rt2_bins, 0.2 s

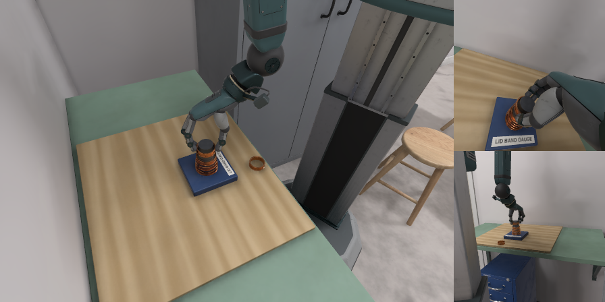R 448 -224 112, 23 13 -96, 62 -79 4, 41, tips 15 19 124, 21 75 125, 4 75 125. Base. Camera 762 80 560, -54 -42 -73, -63 78 2

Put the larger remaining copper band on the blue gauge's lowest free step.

0 128 128 121 128 128 128 184 128 128 128 128 128 128 128 128 128 128 128 128
